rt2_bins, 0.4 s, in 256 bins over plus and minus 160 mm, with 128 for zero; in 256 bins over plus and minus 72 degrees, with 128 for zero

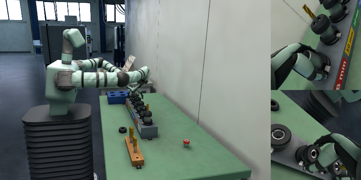R 527 13 142, 24 -5 -97, -94 24 -25, 61, tips 12 2 105, 20 75 105, 5 76 105. L 525 202 87, 0 -1 -100, -85 52 0, 55, tips 12 -6 104, 20 -74 105, 4 -74 105. Camera 239 -1313 576, 19 95 -26, 98 -20 1

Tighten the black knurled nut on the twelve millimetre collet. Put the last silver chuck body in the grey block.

0 128 127 128 128 128 210 63 128 128 128 128 128 128 128 128 128 128 128 128 128 128 128 127 128 128 128 128 128 128 128 128 128
